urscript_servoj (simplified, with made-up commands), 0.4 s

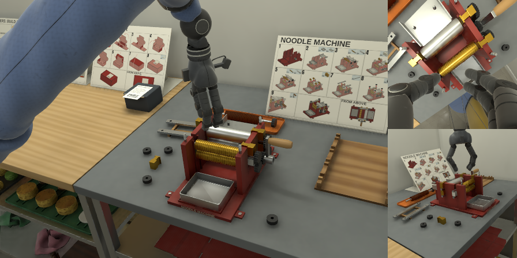R joints 14 130 -30 120 -59 27 -83, 426 -712 223, 1 0 -100, -97 -25 -1, 47, tips 0 -35 177, 15 34 178, -15 34 178. Torso joints 661. Base. Camera -506 -666 760, 85 -1 -52, -7 -99 -11
servoj([0.2460, 2.2662, -0.5246, 2.0917, -1.0360, 0.4649, -1.4461])
rq_move(176)
set_thumb([0.000, -0.035, 0.177])
set_index([0.015, 0.034, 0.178])
set_middle([-0.015, 0.034, 0.178])
set_torso([0.661])
set_base([0.000, 0.000, 0.0000])

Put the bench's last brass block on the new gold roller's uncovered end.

servoj([0.0595, 2.1906, -0.2181, 2.1670, -1.0831, 0.4216, -0.7603])
rq_move(175)
set_index([0.015, 0.035, 0.178])
set_middle([-0.015, 0.033, 0.178])
set_base([0.000, 0.000, -0.0003])
